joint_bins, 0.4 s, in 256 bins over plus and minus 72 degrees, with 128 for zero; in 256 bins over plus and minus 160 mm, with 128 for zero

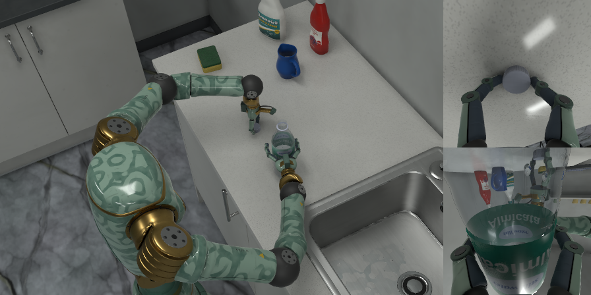R joints 59 21 -85 79 18 17 -49, 451 123 99, 32 95 0, -95 32 0, 68, tips 0 -40 97, 0 39 97. L joints 65 50 -74 75 75 -81 71, 446 283 12, 0 0 -100, -68 -73 0, 28, tips 0 19 97, 0 -20 97. Torso joints 457. Camera -1 -778 1330, 19 61 -77, 90 -42 -11

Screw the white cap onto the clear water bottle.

128 127 128 127 128 128 128 180 128 131 128 128 124 128 128 128 128 128 128 128 128 31 128 118 124 128 144 121 128
